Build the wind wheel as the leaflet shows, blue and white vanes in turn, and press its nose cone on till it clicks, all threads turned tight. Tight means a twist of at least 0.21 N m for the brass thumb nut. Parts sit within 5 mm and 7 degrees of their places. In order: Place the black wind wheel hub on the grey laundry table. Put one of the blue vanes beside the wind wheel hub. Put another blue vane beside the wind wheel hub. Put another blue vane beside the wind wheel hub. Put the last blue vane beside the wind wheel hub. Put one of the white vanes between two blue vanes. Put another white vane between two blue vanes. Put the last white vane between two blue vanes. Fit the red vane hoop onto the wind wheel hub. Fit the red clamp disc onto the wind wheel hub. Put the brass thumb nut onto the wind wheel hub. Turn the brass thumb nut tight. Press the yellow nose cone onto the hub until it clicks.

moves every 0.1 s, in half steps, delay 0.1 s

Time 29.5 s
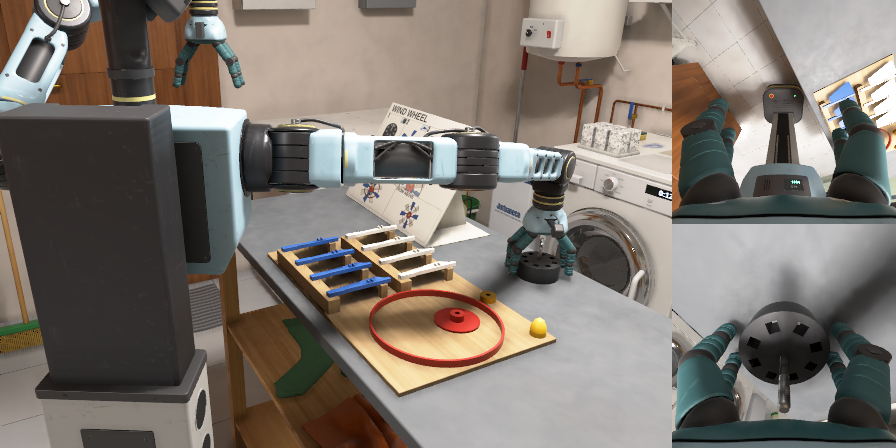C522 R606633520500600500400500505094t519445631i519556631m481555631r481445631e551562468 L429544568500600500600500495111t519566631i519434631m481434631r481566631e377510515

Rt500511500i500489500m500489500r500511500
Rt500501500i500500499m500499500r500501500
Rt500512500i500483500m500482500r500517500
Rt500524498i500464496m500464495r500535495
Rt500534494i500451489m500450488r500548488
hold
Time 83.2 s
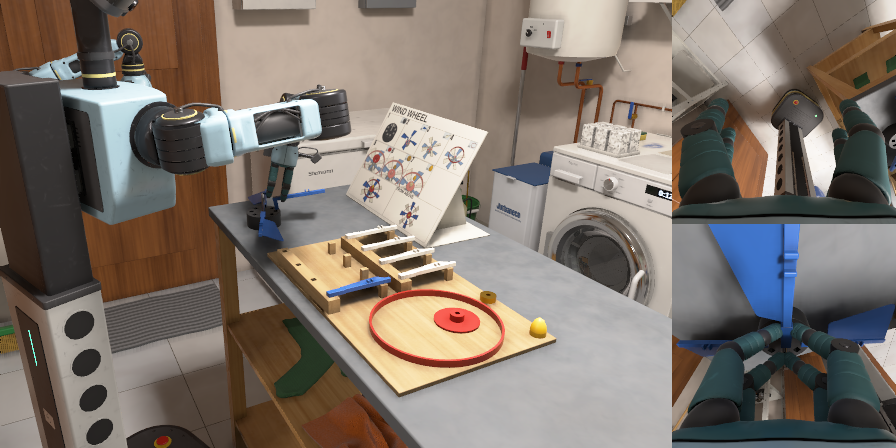C522 R462618593477597494508496400005t518492630i519513630m481505630r481496630e493554523 L361585649500600500599500488111t519566631i519434631m481434631r481566631e297559619

R498516498499500510500i502460470
R500520498499500514500i502460470
R504526498499500516500i502460470
R506526496499500514500i502460470
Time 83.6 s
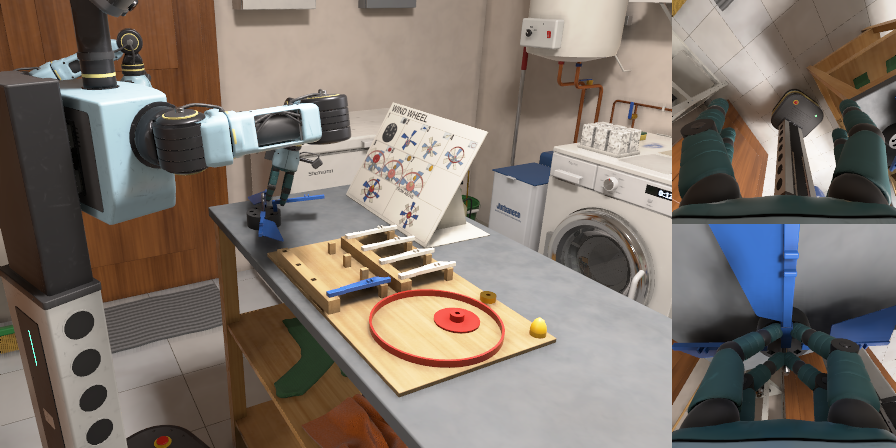C522 R461621593472596494508496400005t518492630i519513630m481505630r481496630e494556523 L361585649500600500599500488111t519566631i519434631m481434631r481566631e297559619

R504526496499500512500i502460470
R502518496i502460470
Ri502460470
R500504498i502460470
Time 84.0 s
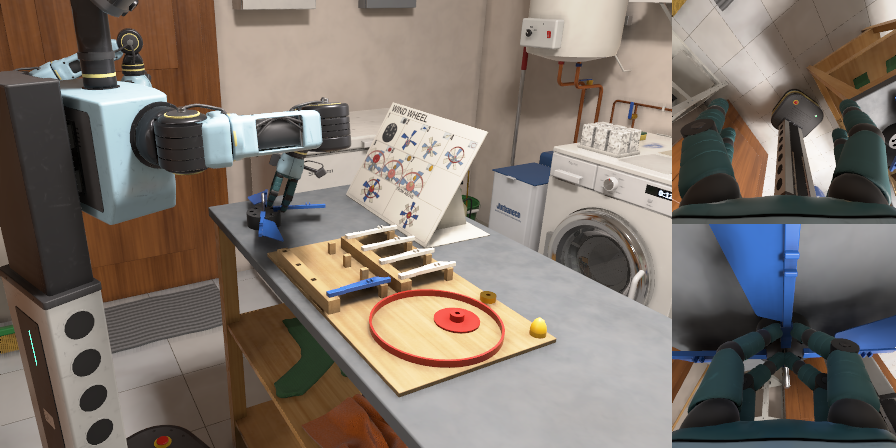C522 R462625593465594493508496400005t519492630i519513630m481505630r481496630e494560522 L361585649500600500599500488111t519566631i519434631m481434631r481566631e297560619

Ri502460470
Ri502460470
Ri502460470
Ri502460470
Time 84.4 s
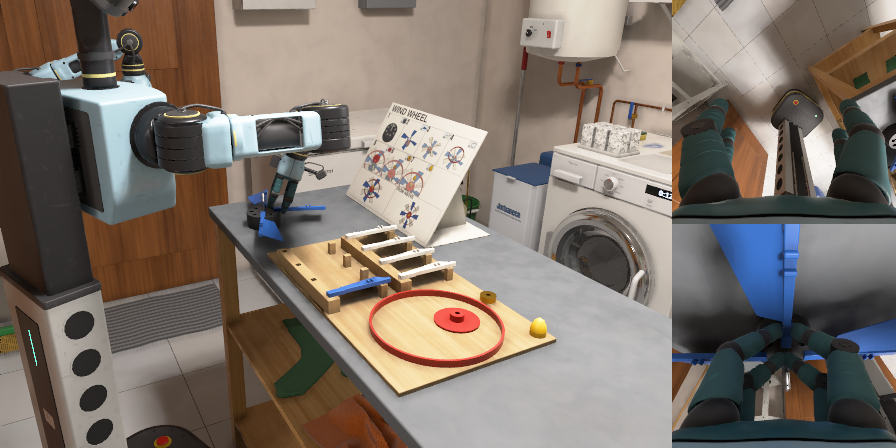C522 R462625593465593493508496400005t519492630i519513630m481505630r481496630e494560522 L361585649500600500599500488111t519566631i519434631m481434631r481566631e297560619

Rt500514494i501477489m500480488r500520488
Rt500499500i500499500m500499500r500499500
Rt500498500i500502500m500502500r500498500
Rt500496500i500504500m500504500r500496500
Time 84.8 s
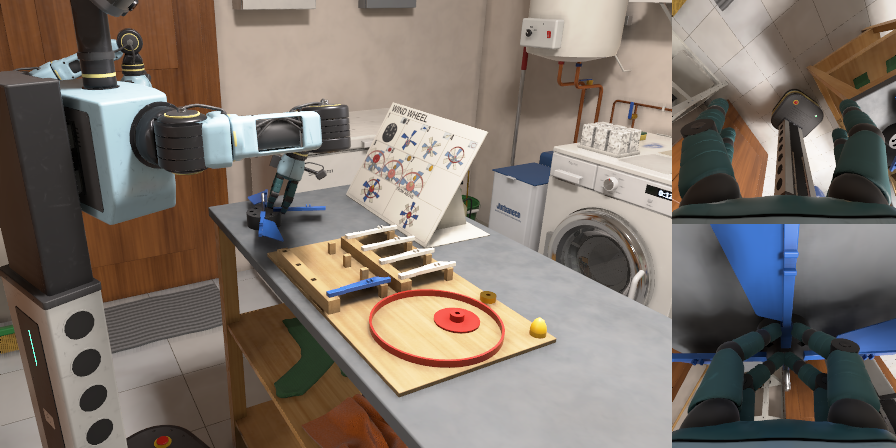C522 R462625593465593493508496400008t519491631i519515631m481506631r481494631e494560522 L361585649500600500599500488111t519566631i519434631m481434631r481566631e297559619

Rt500490500i500510500m500513500r500488500
Rt500485500i500514499m500515500r500485500
Rt500490500i500509500
Ri500501500
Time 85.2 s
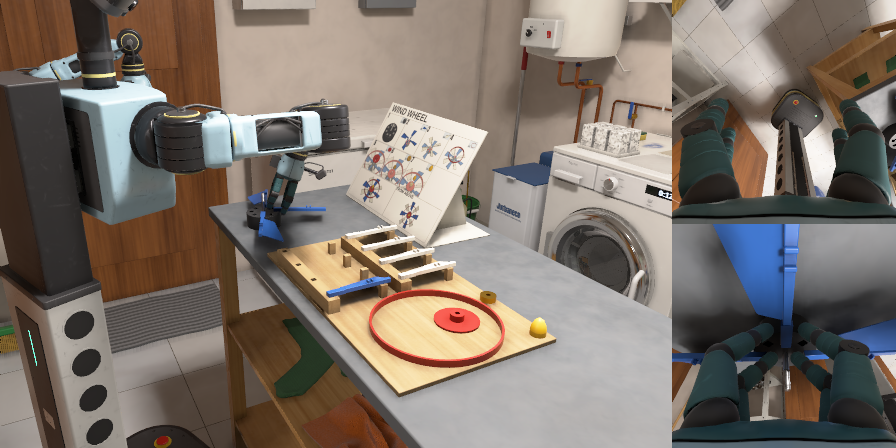C522 R462625593465593493508496400030t519479631i519525631m481518631r481482631e494560522 L361585649500600500599500488111t519566631i519434631m481434631r481566631e297559619

hold
Rm500502500
Ri500498500r500499500
hold
R500498496
hold
